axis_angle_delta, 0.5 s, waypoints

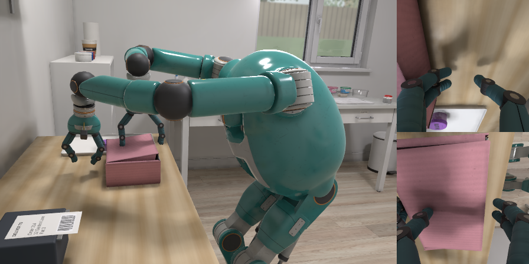R 448 -13 93, -3 11 -99, -100 7 3, 101, tips 0 -60 145, 12 58 147, -12 59 147. L 623 -19 47, 6 -21 -98, 100 -6 7, 37, tips 0 28 146, 12 -27 147, -12 -27 147. Base. Camera 596 982 402, -31 -91 -27, -95 31 4

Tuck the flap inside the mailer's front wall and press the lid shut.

right position: -0.8 0.0 -1.2; rotation: -0.02 1.00 0.00 2.0; gripper: 10.7; thumb: 0.0 -0.5 0.0; index: 0.0 0.1 0.0; middle: 0.0 0.0 0.0
left position: 0.6 3.8 6.0; rotation: 0.34 -0.93 0.09 0.4; gripper: 2.8; thumb: 0.0 -0.4 -0.1; index: 0.0 0.4 -0.1; middle: 0.0 0.5 -0.1
base: 0.0 0.0 0.0
